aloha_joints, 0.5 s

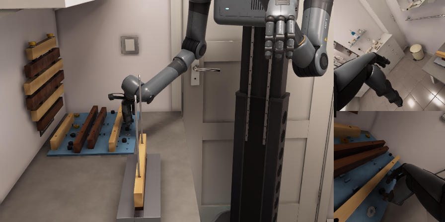R joints -17 11 3 85 -18 -95 130, 250 -478 54, -3 -2 -100, -71 -71 3, 16, tips 17 23 123, 26 69 125, 6 44 75, -13 40 67. L joints 20 8 -12 128 -10 -115 30, 509 216 464, 0 0 -100, -94 -33 0, 96, tips 17 13 122, 29 -106 123, 6 -107 125, -18 -107 121. Torso joints 897. Camera 1424 490 627, -79 -51 -33, -54 84 -2
[0.357, 0.138, -0.207, 2.236, -0.179, -2.009, 0.530, 1.00, 0.017, 0.013, 0.122, 0.029, -0.106, 0.123, 0.006, -0.107, 0.125, -0.018, -0.107, 0.121, -0.291, 0.195, 0.048, 1.481, -0.306, -1.650, 2.275, 0.17, 0.017, 0.023, 0.123, 0.026, 0.069, 0.125, 0.006, 0.044, 0.075, -0.013, 0.040, 0.067, 0.897]

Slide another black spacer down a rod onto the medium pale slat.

[0.357, 0.138, -0.207, 2.235, -0.179, -2.009, 0.530, 1.00, 0.017, 0.013, 0.122, 0.029, -0.106, 0.123, 0.006, -0.107, 0.125, -0.018, -0.107, 0.121, -0.272, 0.192, 0.041, 1.406, -0.308, -1.599, 2.300, 0.18, 0.017, 0.023, 0.124, 0.025, 0.069, 0.125, 0.006, 0.044, 0.075, -0.013, 0.040, 0.067, 0.897]
